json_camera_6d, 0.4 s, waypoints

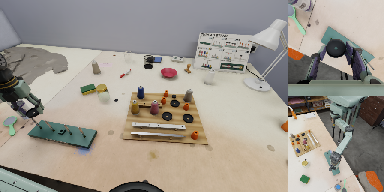R -516 67 587, 1 74 68, 94 -24 26, 56. Base. Camera 1346, 0 -74 -67
{"arm": {"position": [-0.516, 0.067, 0.587], "rotation": [-0.353, -0.632, 0.690, 0.935, -0.244, 0.256], "gripper": 0.056}, "base": [0.000, 0.000, 0.000]}

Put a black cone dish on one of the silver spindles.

{"arm": {"position": [-0.537, 0.085, 0.593], "rotation": [-0.353, -0.634, 0.688, 0.936, -0.237, 0.261], "gripper": 0.046}, "base": [0.000, 0.000, 0.000]}
